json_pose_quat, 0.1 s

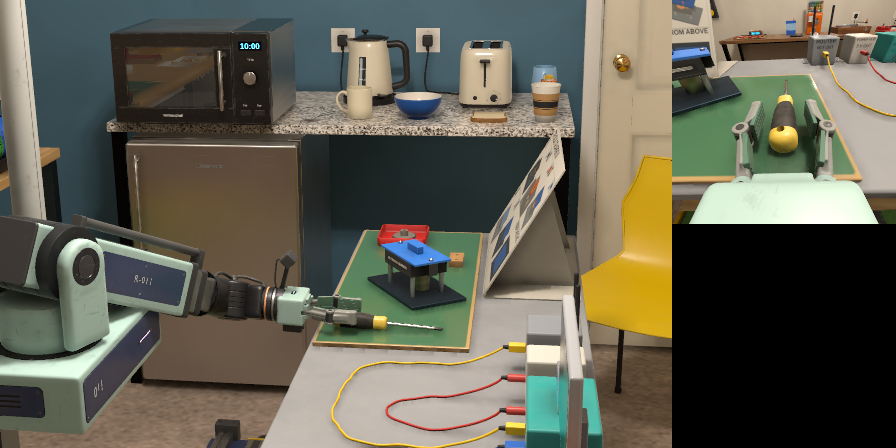R 446 424 42, 100 2 -5, 2 -100 0, 53. Base. Camera 763 -1479 779, -17 94 -28, 98 17 -2
{"arm": {"position": [0.446, 0.424, 0.042], "rotation": [0.005, -0.726, -0.006, -0.687], "gripper": 0.053}, "base": [0.000, 0.000, 0.000]}

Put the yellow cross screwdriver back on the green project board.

{"arm": {"position": [0.442, 0.428, 0.084], "rotation": [0.005, -0.770, -0.006, -0.638], "gripper": 0.065}}
